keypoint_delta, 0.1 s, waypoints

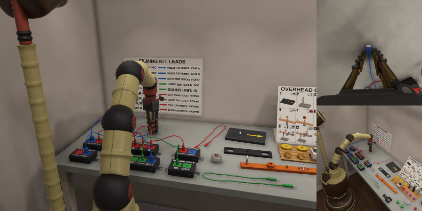R -61 642 1434, 0 100 0, 68 0 -73, 29. Base. Camera 1489, -1 33 94, 100 4 0

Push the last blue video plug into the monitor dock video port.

R500508500500500501500501501 B500501500
